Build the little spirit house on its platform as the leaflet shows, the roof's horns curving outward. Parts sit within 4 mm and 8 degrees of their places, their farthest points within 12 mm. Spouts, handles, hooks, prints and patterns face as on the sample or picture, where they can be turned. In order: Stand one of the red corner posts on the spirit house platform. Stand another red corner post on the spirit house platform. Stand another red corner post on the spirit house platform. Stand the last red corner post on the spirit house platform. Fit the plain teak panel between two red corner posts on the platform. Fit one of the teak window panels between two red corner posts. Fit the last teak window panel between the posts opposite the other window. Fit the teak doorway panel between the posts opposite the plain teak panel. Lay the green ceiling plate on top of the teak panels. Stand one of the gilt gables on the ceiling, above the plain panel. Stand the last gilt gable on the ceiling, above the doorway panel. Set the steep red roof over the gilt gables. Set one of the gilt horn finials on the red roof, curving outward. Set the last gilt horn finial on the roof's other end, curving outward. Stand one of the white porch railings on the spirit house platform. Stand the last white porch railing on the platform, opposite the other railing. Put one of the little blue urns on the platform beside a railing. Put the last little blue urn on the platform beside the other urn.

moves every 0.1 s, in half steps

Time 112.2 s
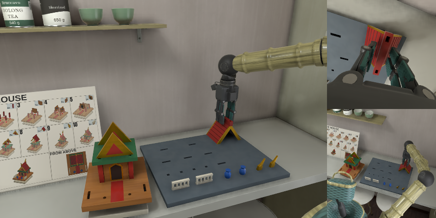C521 R563605496499600500595501531035e646525412

hold
R498500499
hold
hold
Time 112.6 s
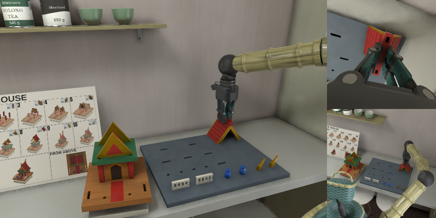C521 R563605496499600500595501531015e646525412

hold
R499492497
R495480496e503496497
R480464480e499488493
R460452458
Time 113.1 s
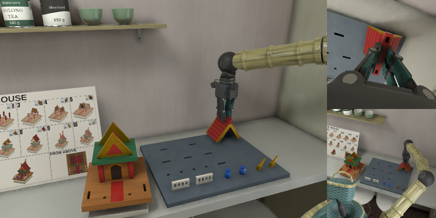C521 R562602495499600500595501531015e646523411

R442448439500502500500
R434446428e479460477
R433450425500502500500e479462479
R434456428e474462479
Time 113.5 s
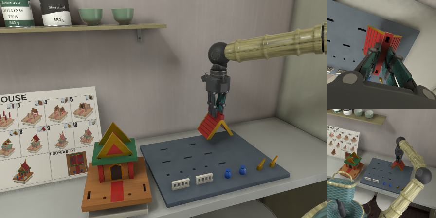C521 R548591480499600500595500530015e642515406

R434456428499504502500e471464478
R432454427e467464476
R432452427498504499500e465464475
R432452427e462464476
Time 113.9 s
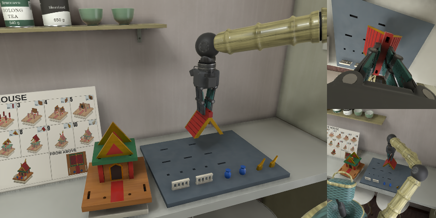C521 R533581464499600500596501528015e635506401

R431454429500502500500e461468475
R430452433500502500500e456468476
R426450436499502502500e452470476
R424450439499504502500e447472476
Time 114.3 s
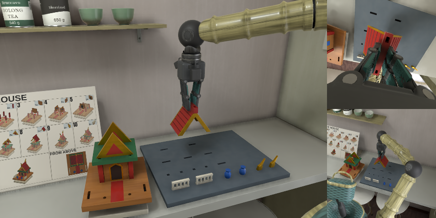C521 R518570449499600500597501526015e625499395

R424452441e445476477
R422450445500502500500e440478477
R420450448500504500500e436480477
R417448451e430482475
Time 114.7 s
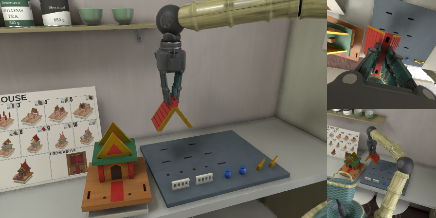C521 R501560437499600500597501523015e611494390

R416448453500502500500e428486476
R415448455500502500500e426490475
R412454456499502502500e421494475
R408462456499504502500e419498474
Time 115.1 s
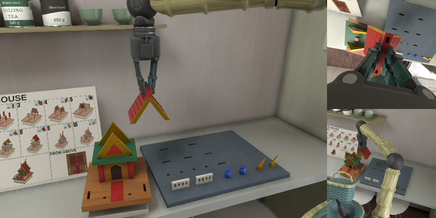C521 R484550428500600500598500522015e595491384

R408482456500504500500e418504478
R410510457e422512484
R425544462500502500500e436516491
R448576474e460518501
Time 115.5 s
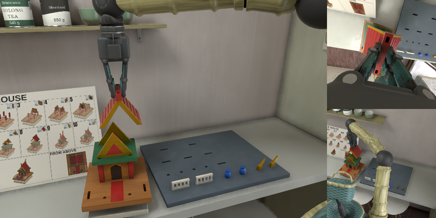C521 R463550417500600500598500520015e577494381

R472582485501502503500e480516511
R489568495e494514513
R499544497
R501522498
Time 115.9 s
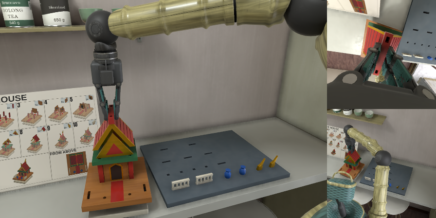C521 R459565415499600500598501519015e574497383

R501508498
hold
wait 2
R500498500
hold
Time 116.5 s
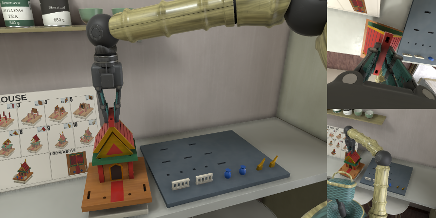C521 R459566415499600500598501519015e574497383

R500502500
R500506500
R500510500
R500514500
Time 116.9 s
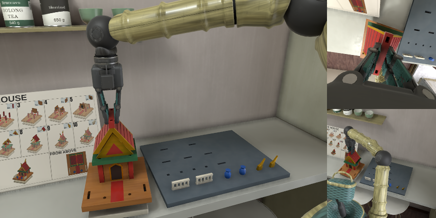C521 R459568415499600500598501519015e574497383

R500516500
R500514500
R500512500
R500512500
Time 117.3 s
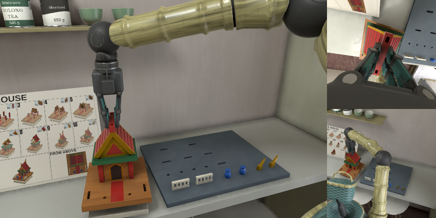C521 R459571416499600500598501519015e574498384

hold
R500504500500500500500
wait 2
R500502500
R500500500500500500517
hold
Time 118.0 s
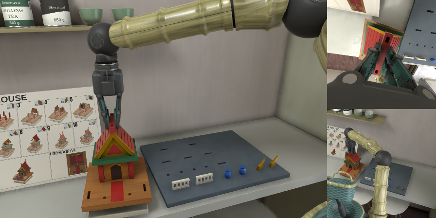C521 R459572416499600500598501519015e574498384

hold
hold
R499496497
R499484497
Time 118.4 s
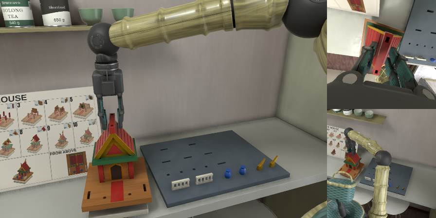C521 R459571416499600500598501519032e574498384

R503468499e503496497
R516446503500504500500e516486494
R536432508500510500500e532476488
R567450508500520500500e559466487
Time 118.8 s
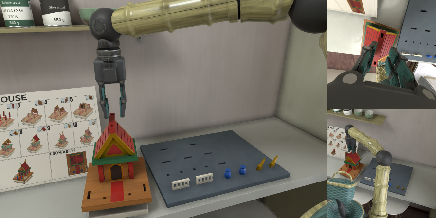C521 R462561416499600500599501515032e578494382

R592482511500528500500e579464490
R604508517500532500500e587468491
R603524516498534499500e586474491
R599534514498534499500e577478489
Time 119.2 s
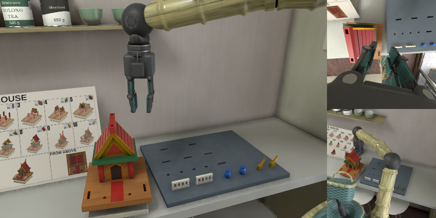C521 R483561419499600500600501492032e596487380

R595538513501534498500e574480487
R597542513501534498500
R596542515500534500500
R595542514498534499500e564488485
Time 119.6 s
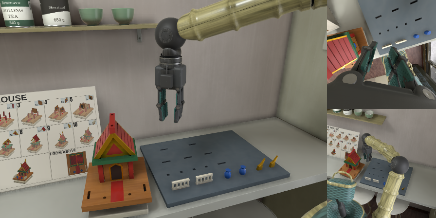C521 R502569422499600500595501469032e612483376

R594542512499534497500e561490486
R595542514501534498500e558490483
R595540514500534500500e557490480
R595542513500534500500e554492478
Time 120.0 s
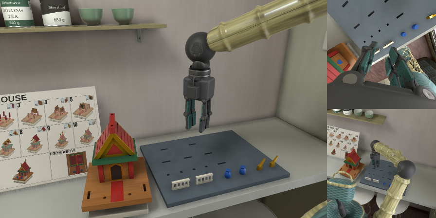C521 R526580426499600500582501443032e626481373

R595542513501534498500e551494479
R595542513499534497500e549496480
R595542514499534497500e544496480
R595542514501532498500e542496480
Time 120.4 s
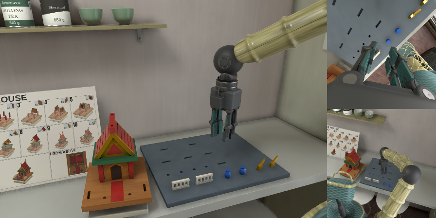C521 R547590429499600500564500423032e637480368

R595544513501534498497e542498480
R595544513500534500500e539498482
R593544514500532500500e533500484
R586550513501530498500e526502490
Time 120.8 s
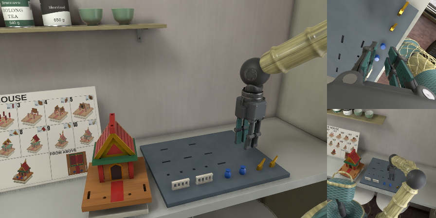C521 R566598432499600500546500411029e647480365

R578554511501526498500e520506496
R556550508501516498500e511506505
R533542504501508498500e501506512
R513526501
